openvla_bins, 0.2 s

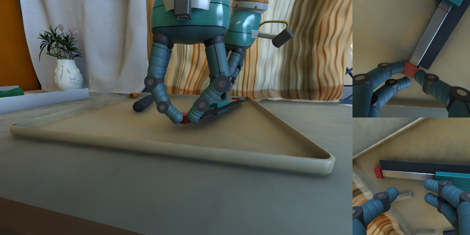R 111 -66 351, -9 82 56, -59 41 -69, 36, tips 0 -27 146, 12 25 146, -12 26 147. L 11 -8 207, -3 96 27, 97 9 -22, 8, tips 0 12 144, 12 -17 148, -12 -7 145. Base. Head 0 16. Camera 82, 0 -96 -28

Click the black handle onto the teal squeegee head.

128 125 127 128 128 128 74 128 128 128 128 128 128 128 128 128 128 128 128 128 128 128 0 128 127 128 128 129 128 128 128 128 128 128 128 128 128
